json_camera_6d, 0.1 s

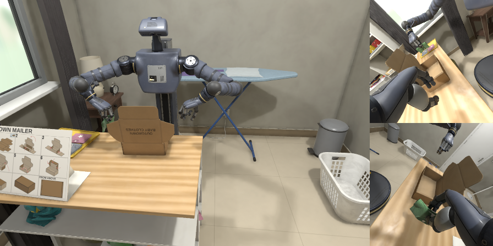R -435 -23 1307, 1 87 50, 96 12 -25, 10, tips 15 35 123, 22 60 124, 5 60 123, -11 43 56, -22 42 51. L 17 -28 1275, -14 87 47, 99 16 1, 26, tips 15 -26 124, 23 -67 125, 6 -67 125, -10 -40 66, -21 -39 60. Base. Camera 745, -3 -88 -47
{"right": {"position": [-0.435, -0.023, 1.307], "rotation": [0.274, -0.481, 0.833, 0.962, 0.124, -0.245], "gripper": 0.010, "thumb": [0.015, 0.035, 0.123], "index": [0.022, 0.060, 0.124], "middle": [0.005, 0.060, 0.123], "ring": [-0.011, 0.043, 0.056], "little": [-0.022, 0.042, 0.051]}, "left": {"position": [0.017, -0.028, 1.275], "rotation": [0.069, -0.468, 0.881, 0.988, 0.157, 0.006], "gripper": 0.026, "thumb": [0.015, -0.026, 0.124], "index": [0.023, -0.067, 0.125], "middle": [0.006, -0.067, 0.125], "ring": [-0.010, -0.040, 0.066], "little": [-0.021, -0.039, 0.060]}, "base": [0.000, 0.000, 0.000]}

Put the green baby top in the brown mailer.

{"right": {"position": [-0.390, -0.017, 1.294], "rotation": [0.147, -0.476, 0.867, 0.989, 0.047, -0.141], "gripper": 0.000, "thumb": [0.015, 0.058, 0.113], "index": [0.021, 0.050, 0.121], "middle": [0.006, 0.047, 0.117], "ring": [-0.010, 0.043, 0.056], "little": [-0.022, 0.042, 0.051]}, "left": {"position": [0.018, -0.028, 1.275], "rotation": [0.069, -0.468, 0.881, 0.988, 0.157, 0.006], "gripper": 0.026, "thumb": [0.015, -0.026, 0.124], "index": [0.023, -0.067, 0.126], "middle": [0.006, -0.067, 0.125], "ring": [-0.010, -0.041, 0.066], "little": [-0.021, -0.039, 0.059]}, "base": [0.000, 0.000, 0.000]}
